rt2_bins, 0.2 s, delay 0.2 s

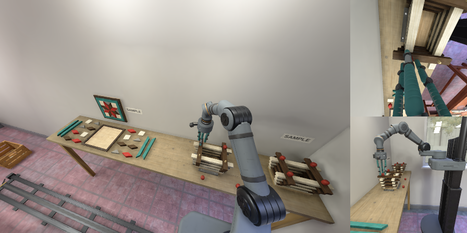R 610 153 171, 0 0 -100, -61 -79 0, 38. Base. Camera 22 192 867, 74 21 -64, 27 -96 0

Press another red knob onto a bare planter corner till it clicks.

0 120 115 156 128 129 134 185 128 128 128
